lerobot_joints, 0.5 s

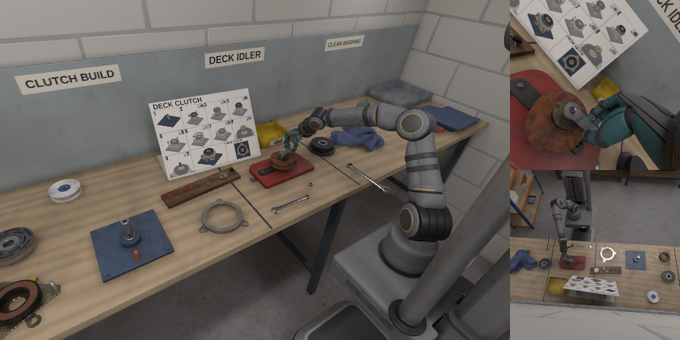R joints 33 37 46 88 -47 32 30, 615 15 94, 1 0 -100, 100 1 1, 15, tips 13 24 105, 20 51 106, 5 52 105. Torso joints 519. Base. Camera -125 702 735, 65 -45 -61, -54 -84 5
{"j1.pos": 33.1, "j2.pos": 36.8, "j3.pos": 45.6, "j4.pos": 88.0, "j5.pos": -47.1, "j6.pos": 32.4, "j7.pos": 30.2, "grip.pos": 18, "thumb_x.pos": 12.6, "thumb_y.pos": 24.4, "thumb_z.pos": 104.7, "index_x.pos": 20.1, "index_y.pos": 51.5, "index_z.pos": 105.9, "middle_x.pos": 5.4, "middle_y.pos": 51.8, "middle_z.pos": 105.4, "t1.pos": 518.5, "forward.pos": 0.0, "left.pos": 0.0, "turn_left.pos": 0.0}

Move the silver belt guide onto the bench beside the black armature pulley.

{"j1.pos": 34.0, "j2.pos": 35.9, "j3.pos": 47.2, "j4.pos": 86.9, "j5.pos": -45.3, "j6.pos": 34.5, "j7.pos": 28.4, "grip.pos": 0, "thumb_x.pos": 13.5, "thumb_y.pos": 32.8, "thumb_z.pos": 102.7, "index_x.pos": 19.0, "index_y.pos": 46.0, "index_z.pos": 104.7, "middle_x.pos": 5.2, "middle_y.pos": 49.5, "middle_z.pos": 104.7, "t1.pos": 518.5, "forward.pos": 0.0, "left.pos": -0.1, "turn_left.pos": 0.0}
